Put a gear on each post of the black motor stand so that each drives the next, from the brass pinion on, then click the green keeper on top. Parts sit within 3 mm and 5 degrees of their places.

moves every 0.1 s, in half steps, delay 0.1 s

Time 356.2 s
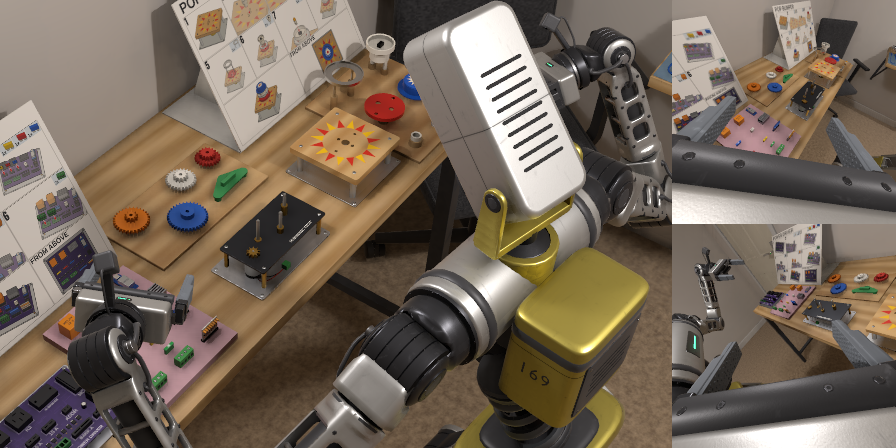C546 R569776585412530463472530591110e646824588 L448778494507537593599506490110e482815421

hold
B505500504
B518500515
B532501526
B537501530
L498502500 B531501525
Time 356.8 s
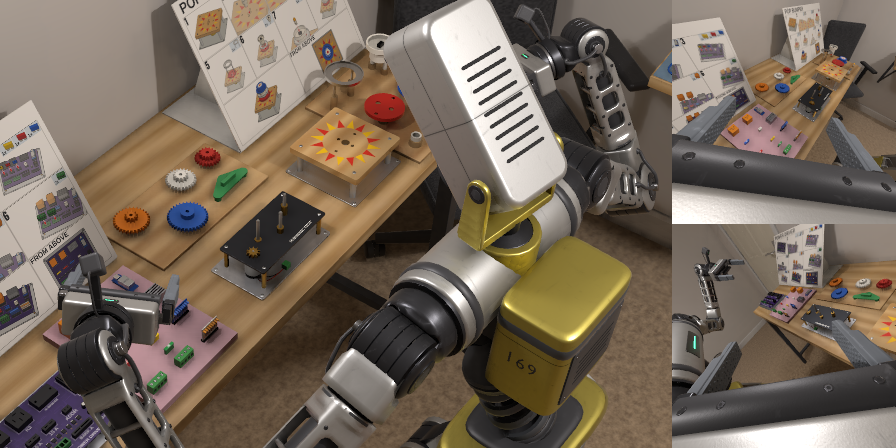C546 R557776590414530459467530590110e637824595 L441778493502537593600506495110e480815422

B515500513
hold
L504498499
hold
hold
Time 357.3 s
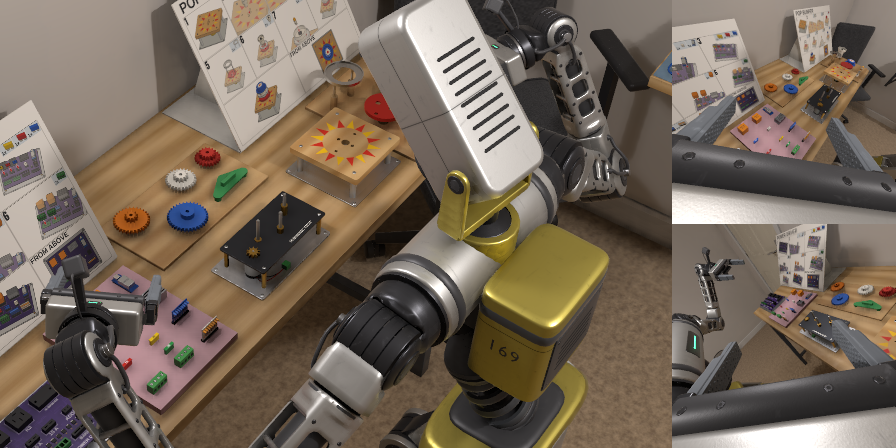C546 R549776593415530456464530589110e626824603 L437778492499537593600506498110e477815423

hold
hold
R475512506502504498497
R447526511505510495492
R426538516507514492500
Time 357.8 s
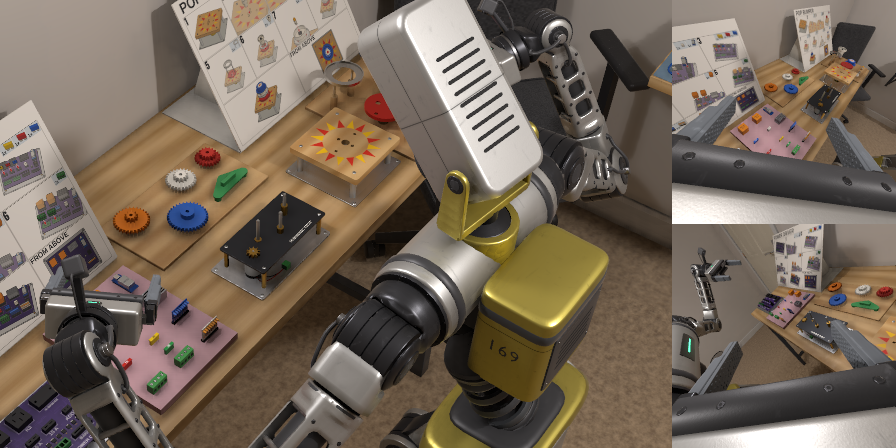C546 R546778594415531458466529590102e626824603 L437778492499537593600506498110e477815422

R414544519508516490495
R408548520508518490500
R408546520508518490495
R414542519509516492500
R420540519509516492495
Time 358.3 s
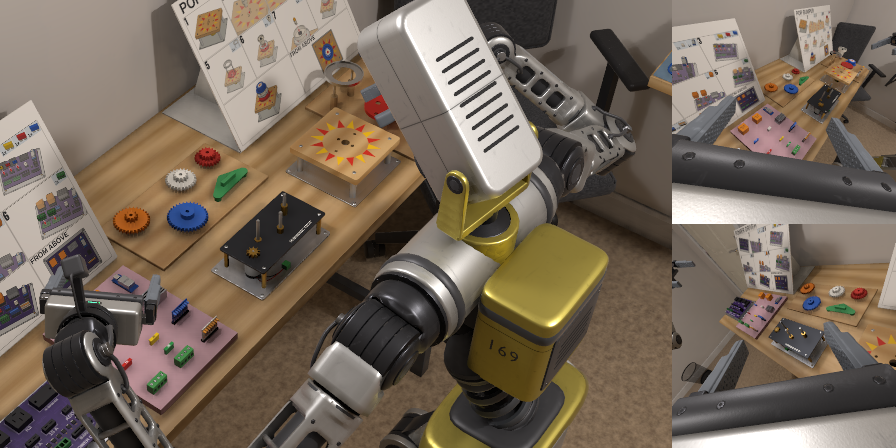C546 R522790598413542473482525595092e627813611 L437778492499537593600506498110e477815423

R432534515507514492500e494394548
R450526513505510495500e489416535
R462520512503510497500e472472522
R466518512503508497500
R463518508503508497495
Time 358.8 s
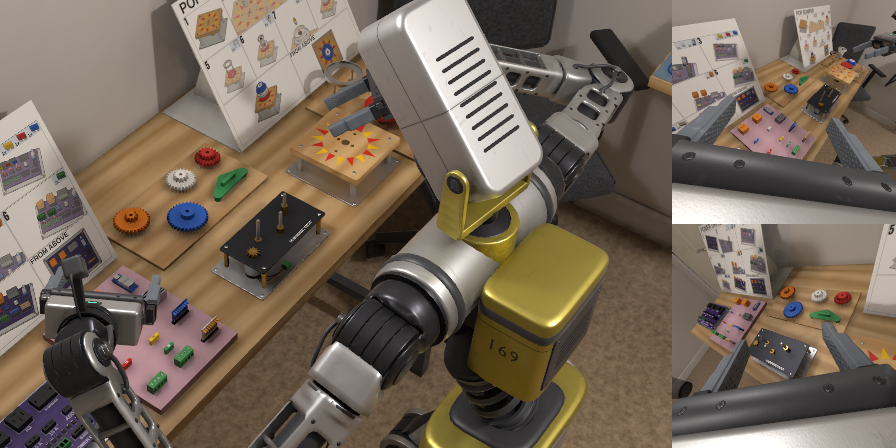C546 R508798602413547484493521598087e624794621 L437778492499537593600506498110e477815423

R447526511505510495500
R426538516507514492495
R412544519508516490500
R410546519508518490495
R410546519508518490500
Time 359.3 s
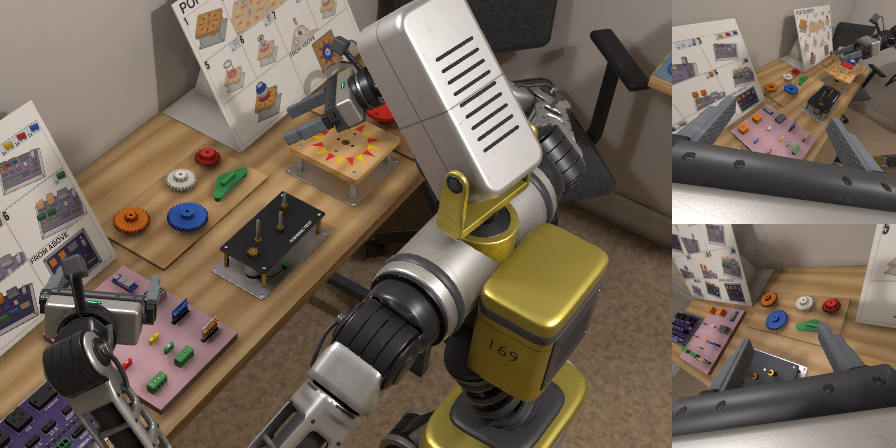C546 R489807606416554497506515599072e601809624 L437778492499537593600506498110e477815423

R410546519508518490495
R411546521510518490500
R411546521510518490495
R412546521508518490500
R414546521508518490500
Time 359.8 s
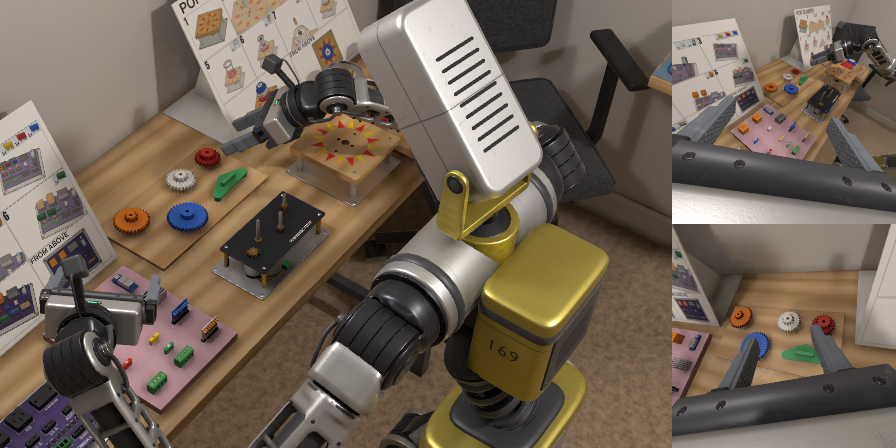C546 R465819611422561514523506597062e573816619 L437778492499537593600506498110e477815422

R427540520507514492500
R446530514505510495500
R469518509503508497500
R489506504502504500497
R498502502500500500497
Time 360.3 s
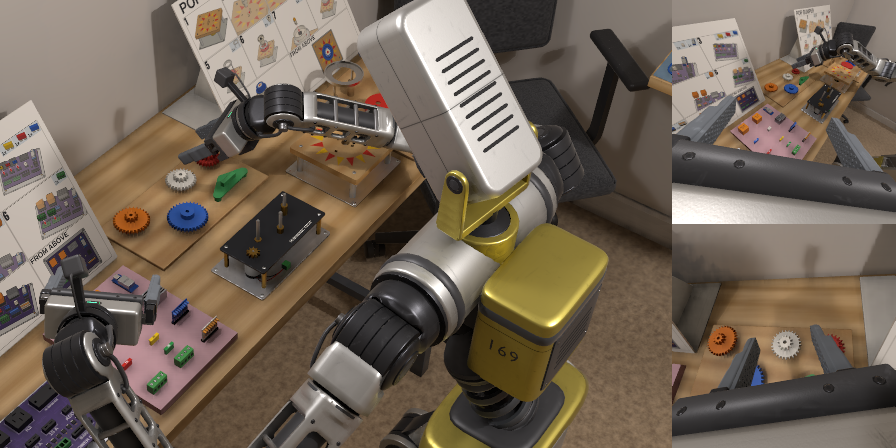C546 R450827615428564525533499594062e557816613 L437778492499537593600506498110e477815422

hold
hold
hold
R492526500500502500491
R482552500498502500482
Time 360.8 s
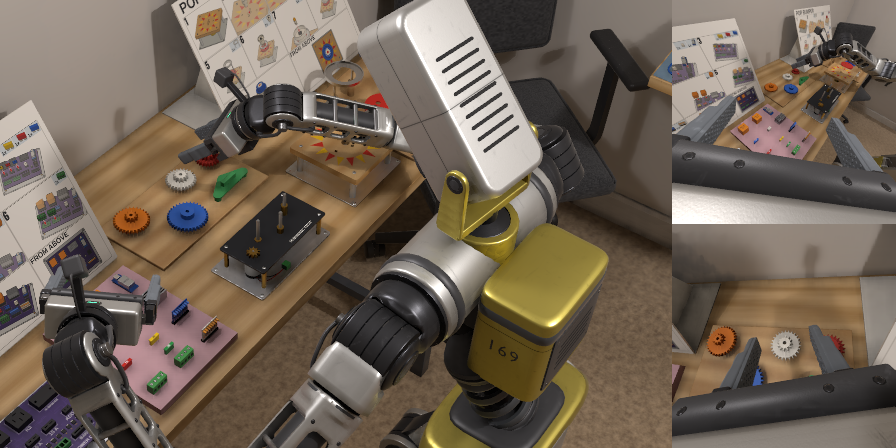C546 R450827615428564525533500595050e556816613 L437778492499537593600506498110e477815423

R477562499
R478552501500500500495
R482546502
R486538501
R492522502
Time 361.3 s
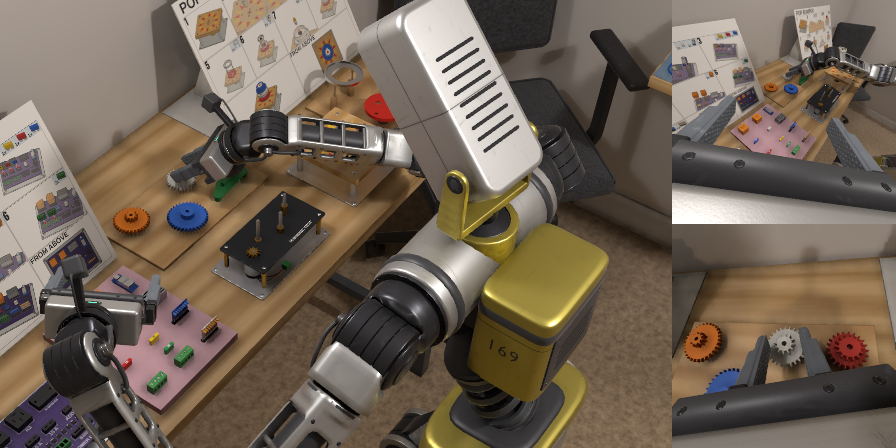C546 R444842615428565525533500594036e554820608 L437778492499537593600506498110e477815423

hold
R500500500
R500500500500500500478
hold
hold
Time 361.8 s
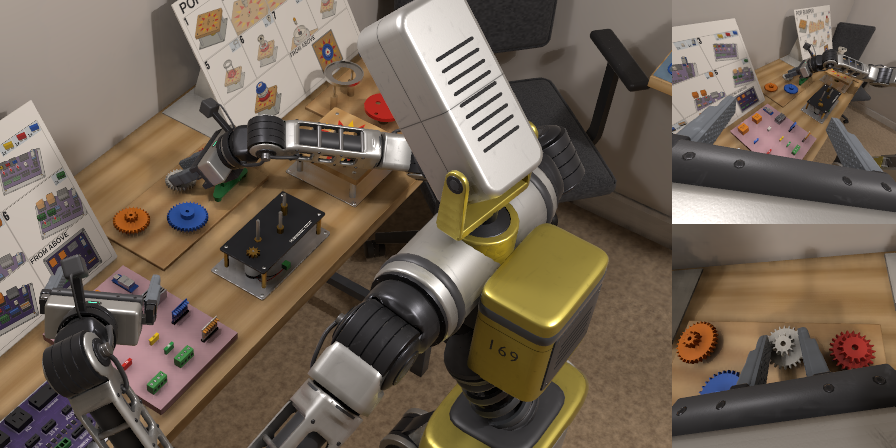C546 R443844615428565525533500594026e554821607 L437778492499537593600506498110e477815423

hold
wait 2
R500470500
R503438497
R518420480500504500500
R534422460500506500500
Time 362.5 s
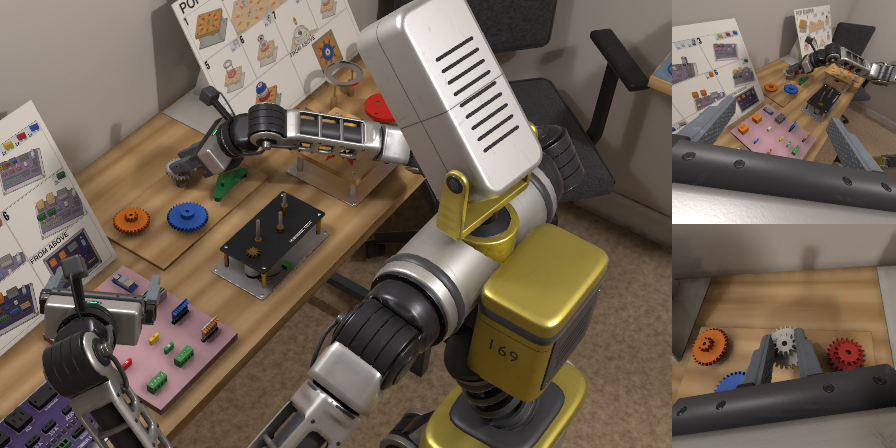C546 R444835615428565526534500594025e553819609 L437778492499537593600506498110e477815423

R549430442500510500500
R559444432500512500500e504492509
R563460423500512500500e502476518
R567474420500512500500e499462523
R570488419500514498500e492458520
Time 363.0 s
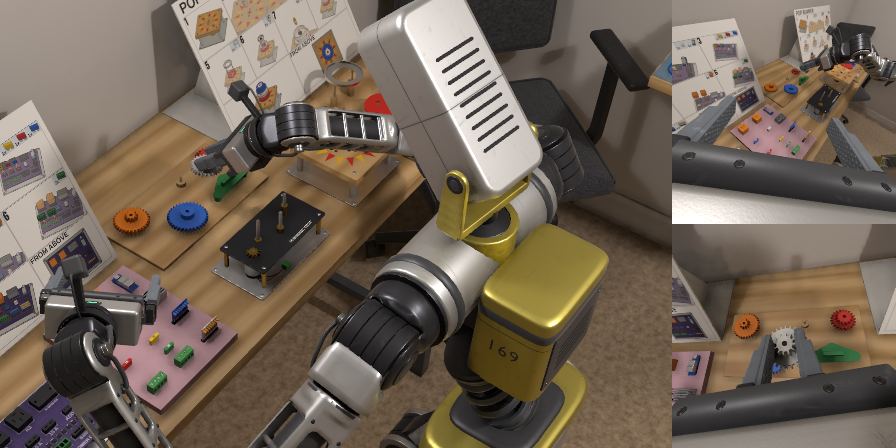C546 R457820599430564532541500591025e554815612 L437778492499537593600506498110e477815423

R572496417500514498500e480456512
R570500417500514498500e468454505
R567504420500514498500e460456496
R552516438500510498500e465468489
R534526460500508498500e478484493
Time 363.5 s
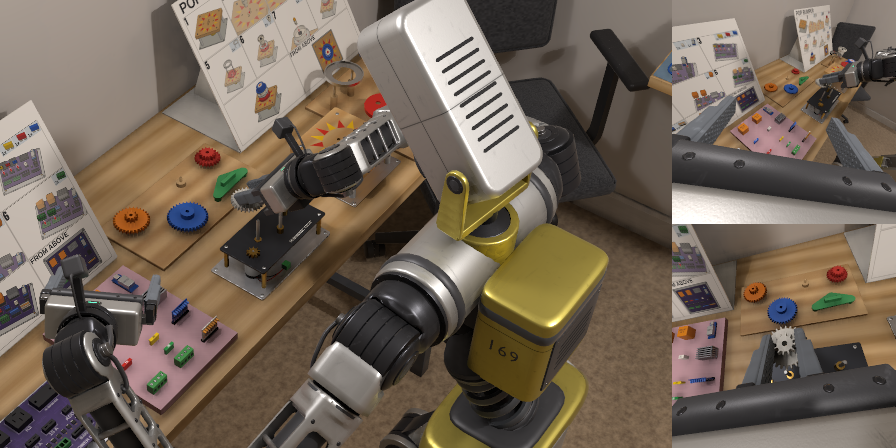C546 R475819578434564540553500585025e548804614 L437778492499537593600506498110e477815423

R518520480e489492496
hold
hold
hold
R500502500
R500506500
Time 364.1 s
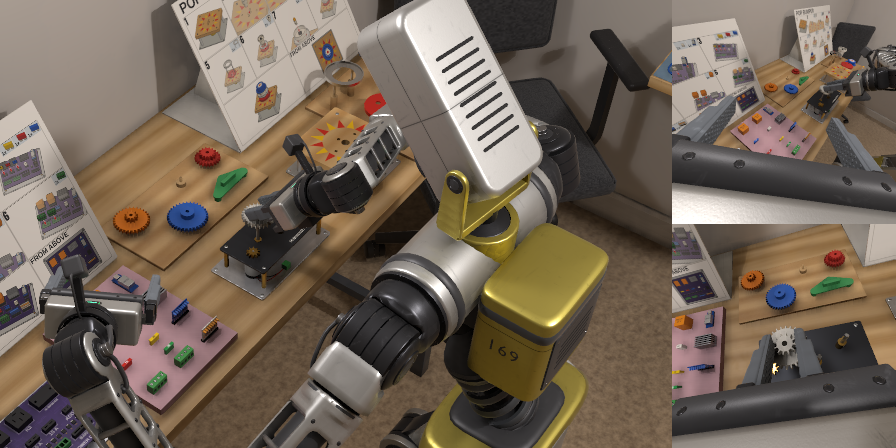C546 R480822572436564542556500583025e545801613 L437778492499537593600506498110e477815423

R498508500e499490504
R498510500e497482505
R500510500e499484504
R500510500e498486502 L500500500
R500510500e499488504
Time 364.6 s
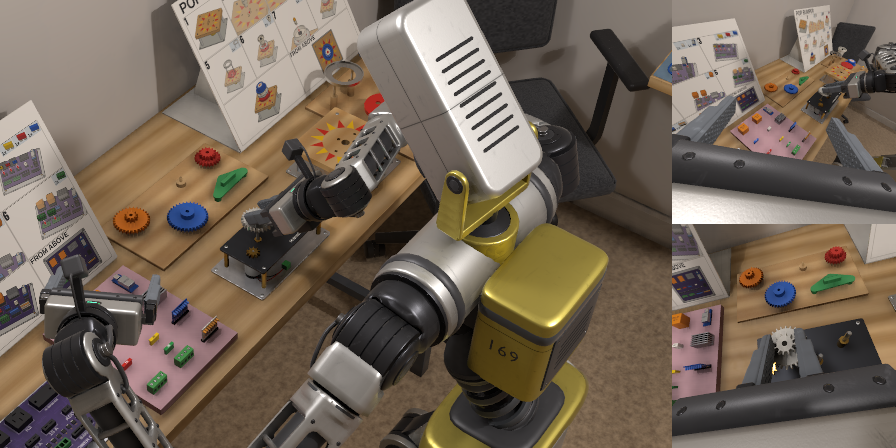C546 R480824572436564543556500583025e545799614 L437778492499537593600506498110e477815422

R500510500e498490502
R500512500e498488502
R500510500e498488502
R500510500e498488502
R500512500e498488502
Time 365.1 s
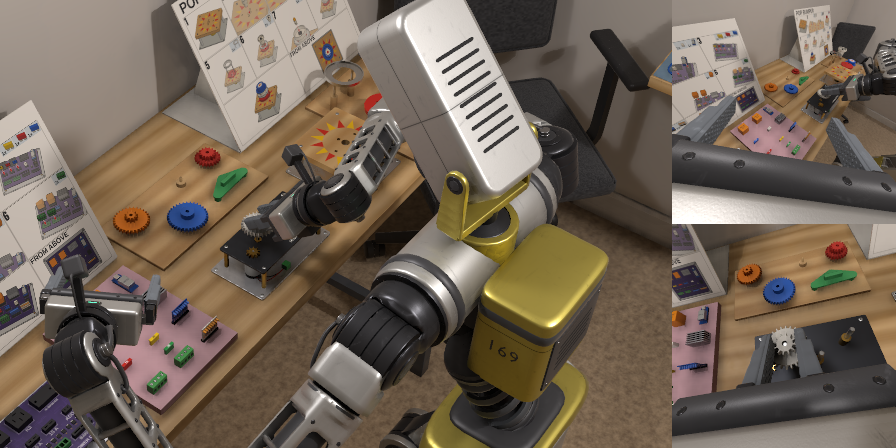C546 R480827572436564543556500583025e544796614 L437778492499537593600506498110e477815422

R500512500e498490500
R500510500e498488502
R500510500e496486499
R500510500e496488499
R500510500e496486499
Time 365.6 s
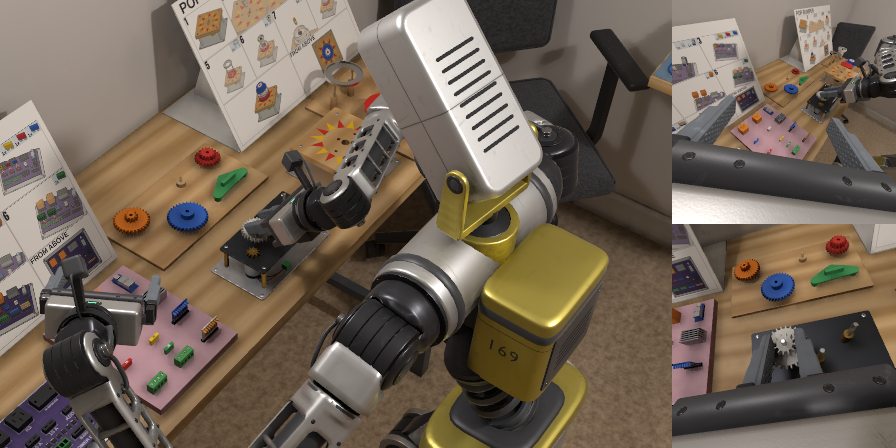C546 R480830572436564543556500583025e544792615 L437778492499537593600506498110e477815423

R500512500e496486499
R500510500e495490497
R500510500e495490497
R500510500e495488497
R500512500e496486499
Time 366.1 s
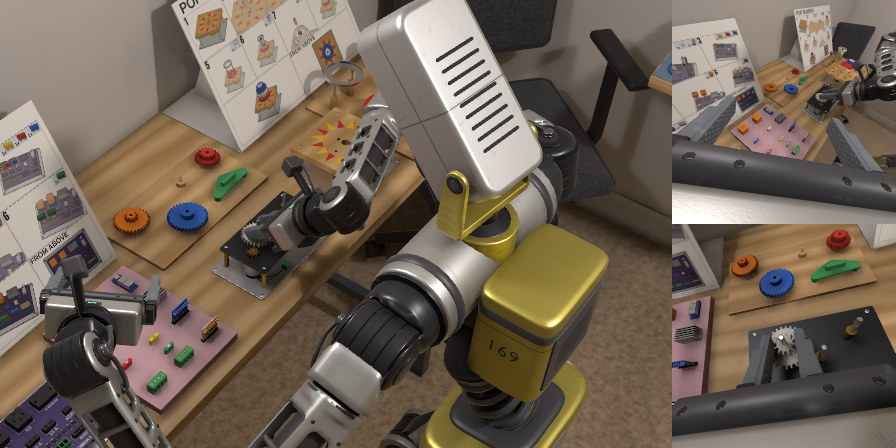C546 R480833572436564543556500583025e543789615 L437778492499537593600506498110e477815423

R500510500e495490497
R500506500500500498500
hold
hold
R500502500500500500510
R500502500500500500506
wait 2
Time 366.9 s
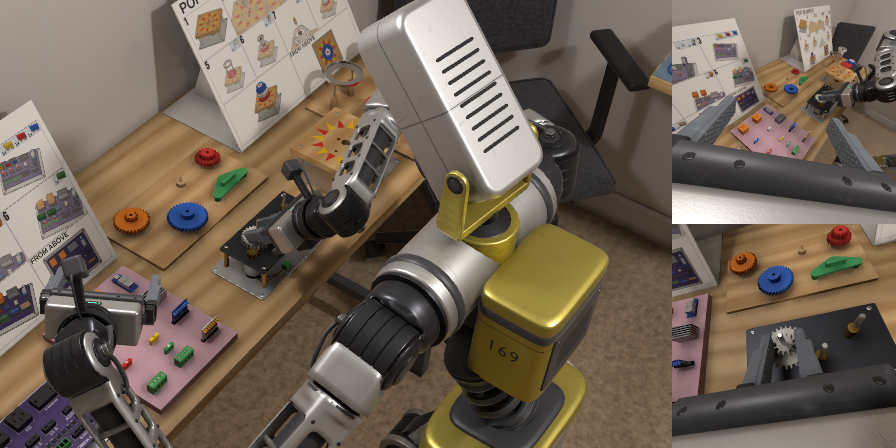C546 R480835572437565543556500583025e542787614 L437778492499537593600506498110e477815423

hold
R500502500
R500498500
R500476500
R494454501
R471452508500496500503
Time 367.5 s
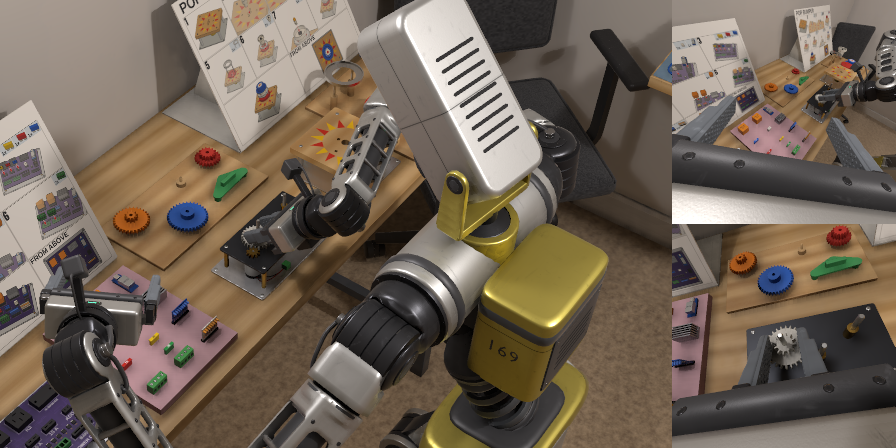C546 R480833572437565543556500583031e542786615 L437778492499537593600506498110e477815423

R442466517500492500505
R421490523500488500500
R411512525500484500503e498496498
R407522526500482502500e492500493
R407524524500482502500
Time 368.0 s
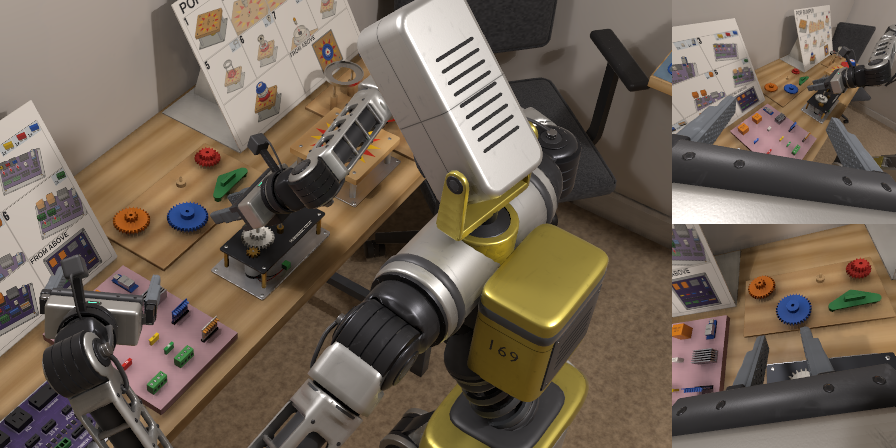C546 R464827577434565537549499587039e542782615 L437778492499537593600506498110e477815422

R407524524500482502500
R407524526500482502505
R409524524500482500500
R415522523500484500500
R432518519498486502500e476508474
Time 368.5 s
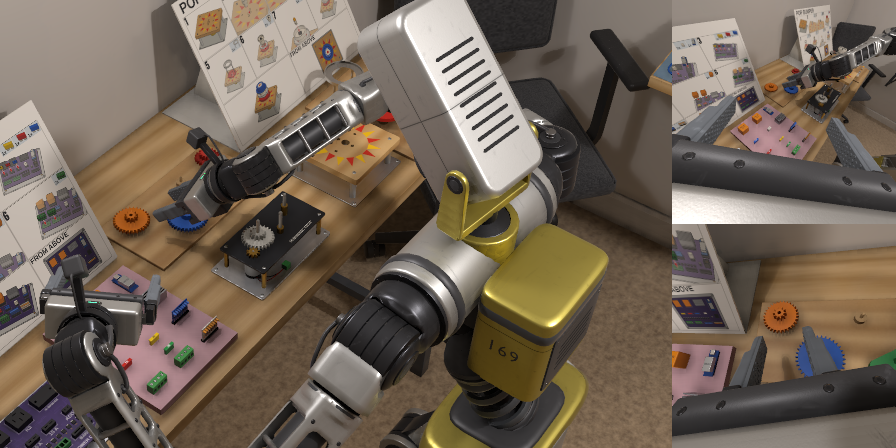C546 R439833584429565526534499594044e537785610 L437778492499537593600506498110e477815423

R454514512498490502500
R477506507
hold
hold
R500502500
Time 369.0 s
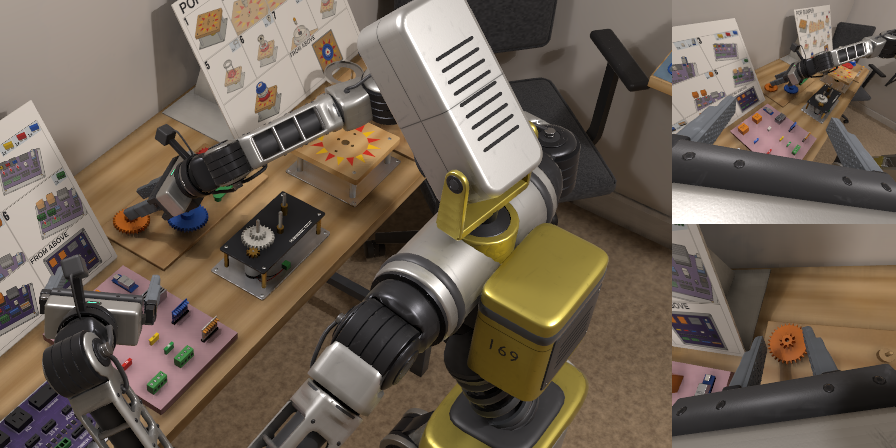C546 R429836587426564521527500596044e533786606 L437778492499537593600506498110e477815423

R498504500500500500493
R492516502
R487530505500500500487
R485536505
R484530503500502500500
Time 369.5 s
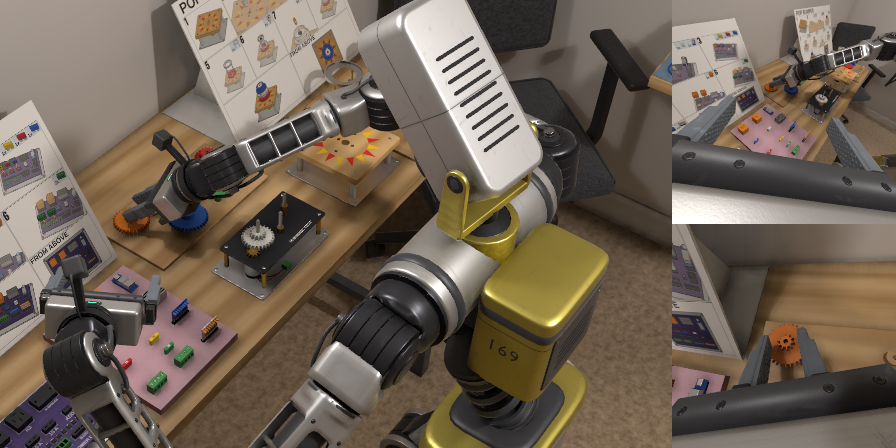C546 R427840588426564521527500596031e532788604 L437778492499537593600506498110e477815423

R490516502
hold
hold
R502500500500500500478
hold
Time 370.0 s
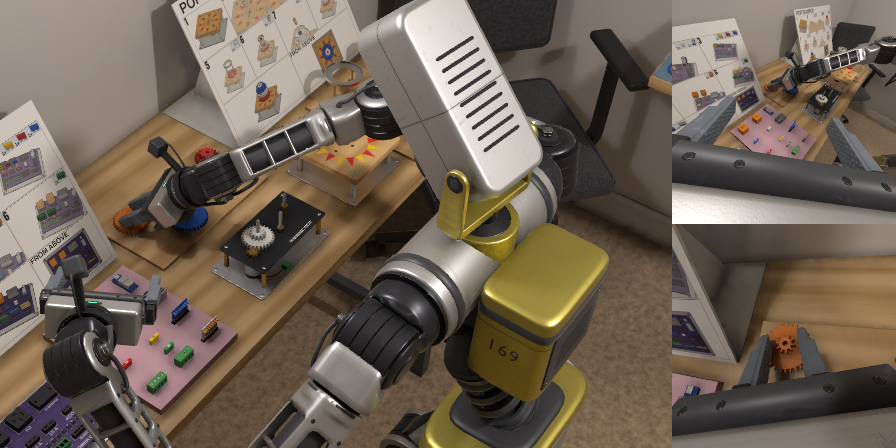C546 R425844588427564522528500596031e530791602 L437778492499537593600506498110e477815423

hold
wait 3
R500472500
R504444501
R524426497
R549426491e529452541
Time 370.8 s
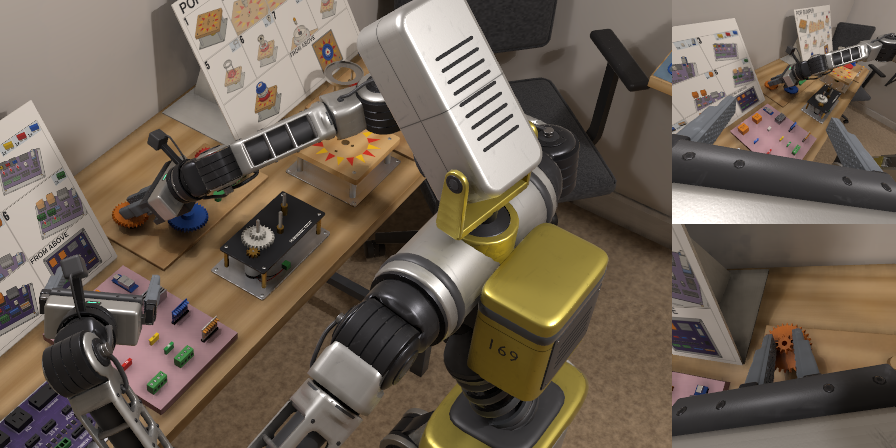C546 R425840588426564522528500596021e531788603 L437778492499537593600506498110e477815423

R571434489e539450549
R585448488
R595464486
R597468485
R601482484
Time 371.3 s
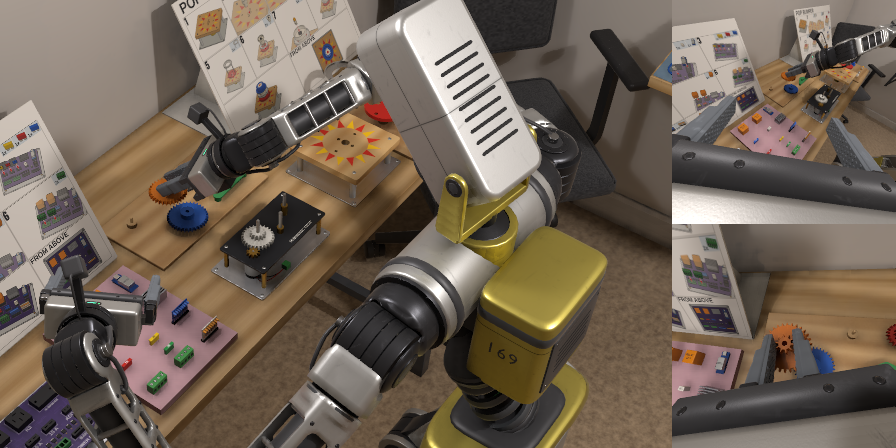C546 R442823585426564521528500596021e542777616 L437778492500537593600506498110e477816422

R601490484502498500500
R601496484e551490530
R603498484500500498500e551492526
R602502482e548496522
R597508483e545506521
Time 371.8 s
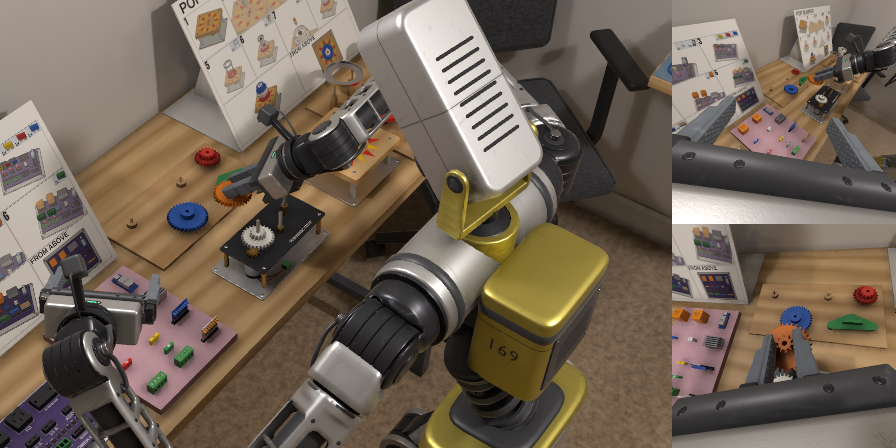C546 R469818581426564521527500596021e557775625 L437778492499537593600506498110e477815423

R573514488500500500500e531510512
R547526492e521518510
R522520497e506510501
Re502502500
hold
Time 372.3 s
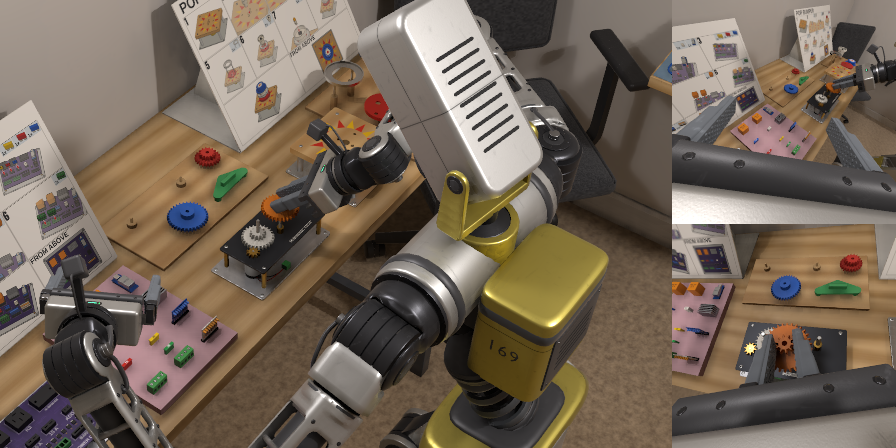C546 R489822578426564521527500596021e565777628 L437778492499537593600506498110e477815423

hold
R500500500
R502504498500502498500
R502508498
R500508498
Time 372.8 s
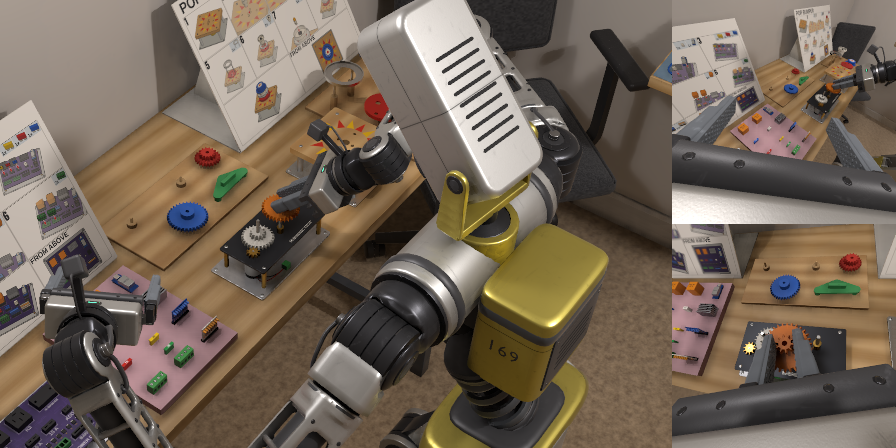C546 R489823577427565521528500596021e564777628 L437778492499537593600506498110e477815423

R500510498
R500512500
R500512500
R500510500
R500510500
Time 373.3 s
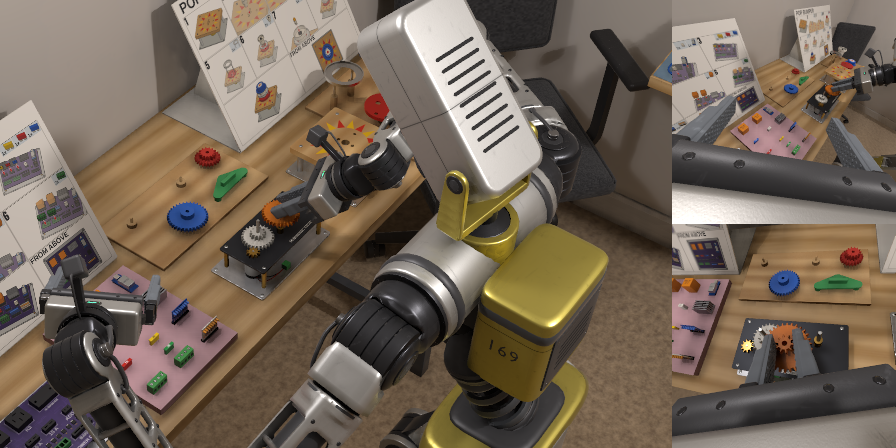C546 R489825577427565522528500596021e564779628 L437778492499537593600506498110e477815423

R500510500
R500510500
R500510500
R500512500
R500512500
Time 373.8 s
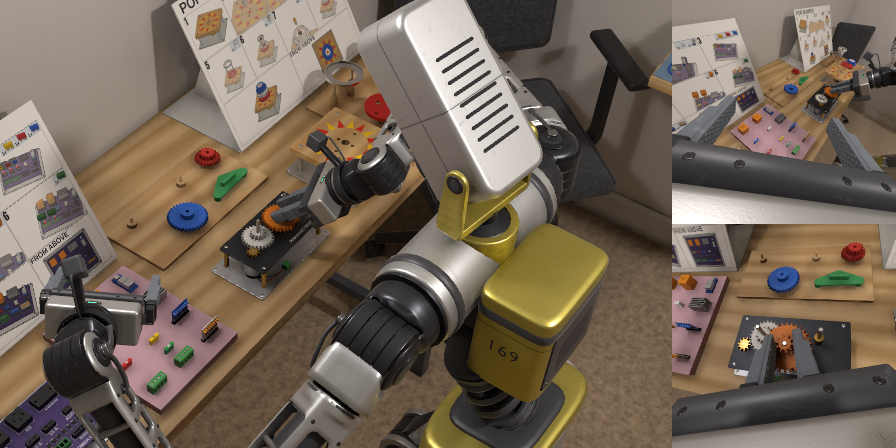C546 R489828577427565522528500596021e564781627 L437778492499537593600506498110e477815423

R500510500
R500510500
R500510498
R500510498
R500510500
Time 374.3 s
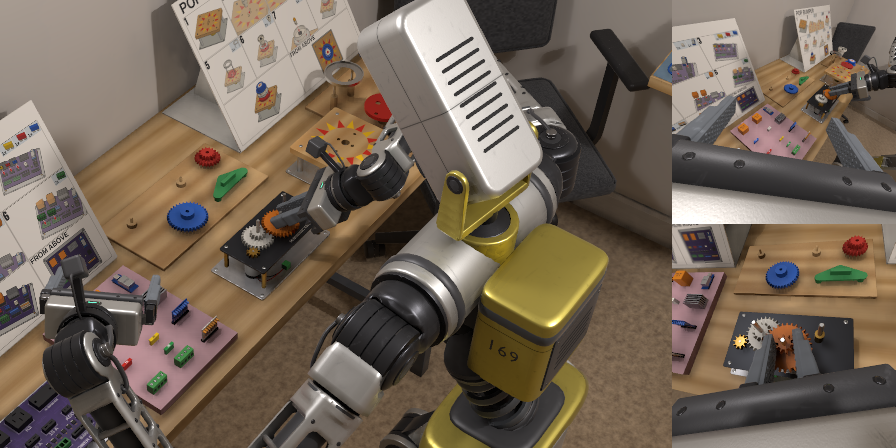C546 R489831577427565522528500596021e563783627 L437778492499537593600506498110e477815423

hold
hold
R500502500500500500510
R500502500500500500506
R500500500
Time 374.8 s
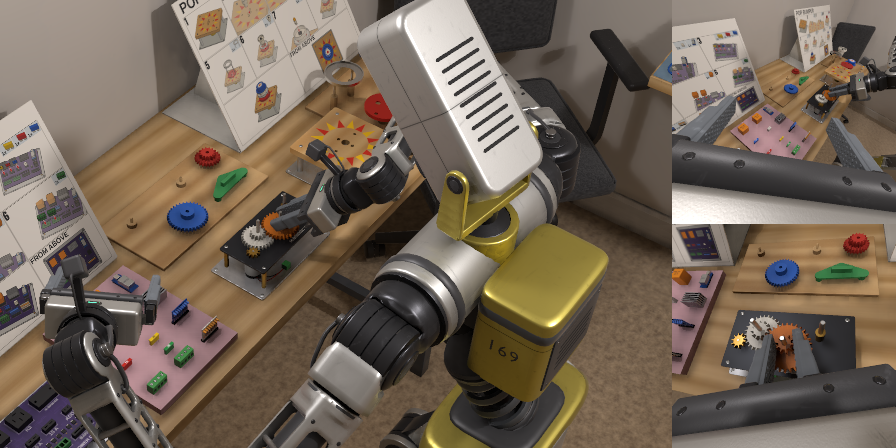C546 R489832577427565522528500596027e563784627 L437778492499537593600506498110e477815423

hold
R500496500
R500474500
R496452501e498466500
R472446510500502498500e490458500
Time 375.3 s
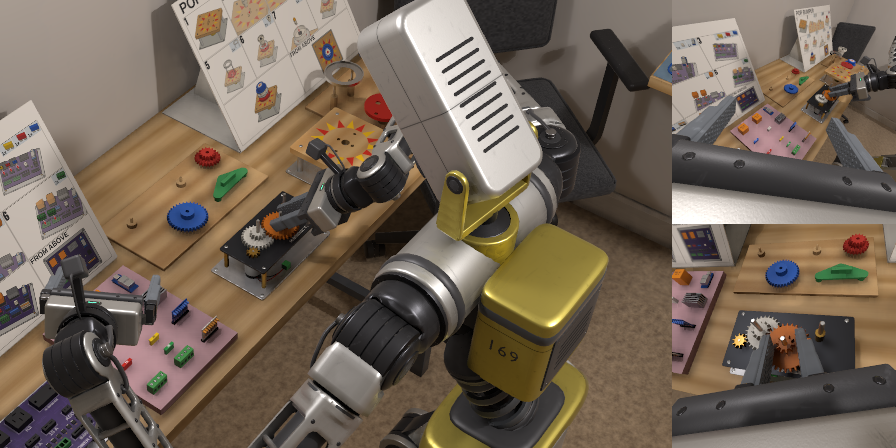C546 R489832577427565522528500596027e563783627 L437778492499537593600506498110e477815423

R445456520498504498500e482464492
R424480527497506497500
R414502529499506496507
R414524529499506496500
R417538530497508497509
